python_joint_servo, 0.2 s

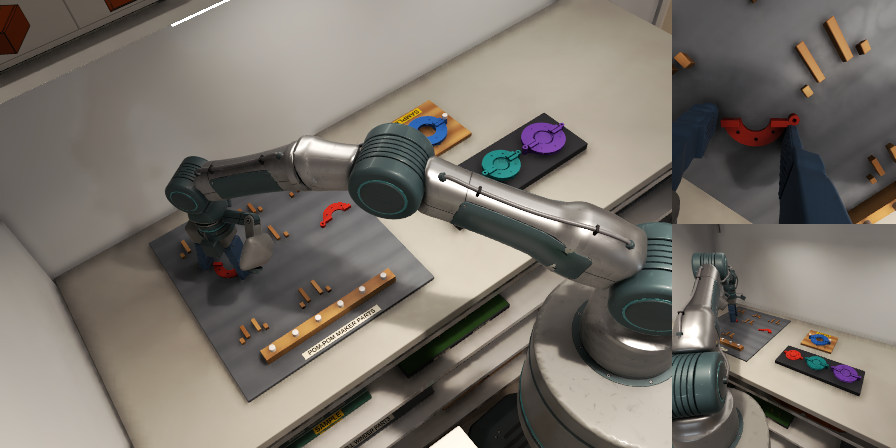R joints -34 65 50 1 73 -88, 617 405 22, -11 -6 -99, -84 -53 13, 71. Torso joints 145. Base. Camera -142 602 1074, 54 -30 -78, -60 -79 -11
arm.servo_j([-0.600, 1.129, 0.867, 0.012, 1.271, -1.540])
arm.gripper.move(0.071)
torso.move(0.145)
base.move(0.000, 0.000, 0.000)

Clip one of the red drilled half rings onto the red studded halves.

arm.servo_j([-0.602, 1.141, 0.849, 0.008, 1.287, -1.536])
arm.gripper.move(0.062)
